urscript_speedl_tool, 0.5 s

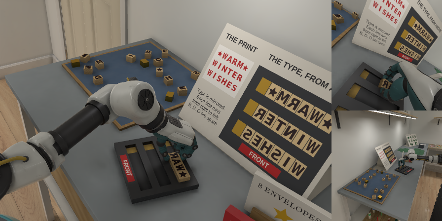R 57 602 616, 1 100 0, 96 -1 29, 23, tips 15 28 124, 24 66 125, 6 66 125, -10 43 56, -22 42 50. Base. Camera 635, 4 60 80, 100 -6 0

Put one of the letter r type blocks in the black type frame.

speedl(in_tool([0.000, 0.000, 0.000, 0.00, 0.00, 0.00]), a=5)
rq_move(164)
set_thumb([0.000, -0.019, 0.002])
set_index([0.001, 0.015, 0.001])
set_middle([0.000, 0.014, 0.001])
set_ring([0.000, 0.000, 0.000])
set_little([0.000, 0.000, 0.000])
set_base([0.000, 0.000, 0.000])
